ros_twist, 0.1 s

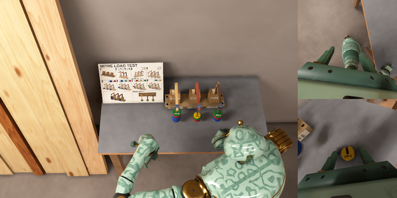R 313 -264 19, 25 -69 -68, -94 -34 0, 66. L 332 300 313, -7 1 -100, 41 -91 -4, 78. Base. Camera -175 514 1961, 44 -21 -87, -50 -87 -5

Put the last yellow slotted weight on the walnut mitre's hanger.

right_twist: {linear: {x: 0.000, y: 0.000, z: 0.000}, angular: {x: 0.00, y: 0.00, z: 0.00}}
right_gripper: {position: 0.026}
left_twist: {linear: {x: 0.000, y: 0.000, z: 0.000}, angular: {x: 0.00, y: 0.00, z: 0.00}}
left_gripper: {position: 0.078}
cmd_vel: {linear: {x: 0.000, y: 0.000}, angular: {z: 0.00}}
